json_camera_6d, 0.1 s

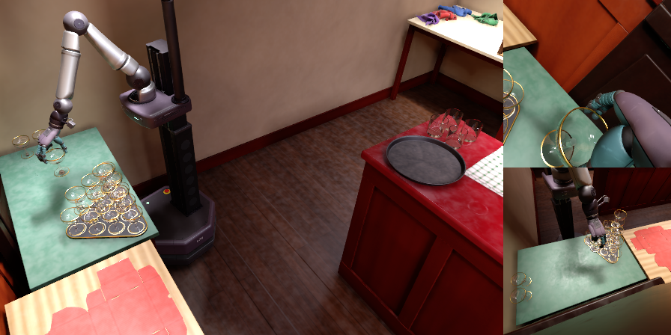R -888 -54 1819, -1 75 67, -68 48 -55, 81, tips 16 -1 124, 24 94 125, 6 95 125, -10 42 56, -22 42 51. Base. Camera 1483, 0 -75 -66
{"arm": {"position": [-0.888, -0.054, 1.819], "rotation": [0.731, 0.458, -0.505, -0.682, 0.483, -0.550], "gripper": 0.081, "thumb": [0.016, -0.001, 0.124], "index": [0.024, 0.094, 0.125], "middle": [0.006, 0.095, 0.125], "ring": [-0.010, 0.042, 0.056], "little": [-0.022, 0.042, 0.051]}, "base": [0.000, 0.000, 0.000]}

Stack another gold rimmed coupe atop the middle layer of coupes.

{"arm": {"position": [-0.834, -0.047, 1.770], "rotation": [0.786, 0.415, -0.459, -0.619, 0.517, -0.592], "gripper": 0.066, "thumb": [0.015, 0.010, 0.125], "index": [0.023, 0.088, 0.126], "middle": [0.006, 0.088, 0.125], "ring": [-0.011, 0.042, 0.057], "little": [-0.022, 0.042, 0.051]}, "base": [0.000, 0.000, 0.000]}
